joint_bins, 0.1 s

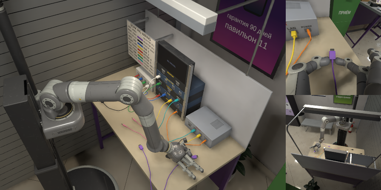R joints 33 69 4 99 -3 -46 95, 701 -310 44, 76 -23 -61, -21 -97 10, 13, tips 0 -22 158, 30 108 169, 0 14 160, -30 116 165. Torso joints 953. Camera 146 -994 1338, 25 68 -69, 94 -35 0

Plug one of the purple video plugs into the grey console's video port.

132 126 132 136 132 109 129 0 128 128 128 128 126 129 128 127 128 128 127 129 128
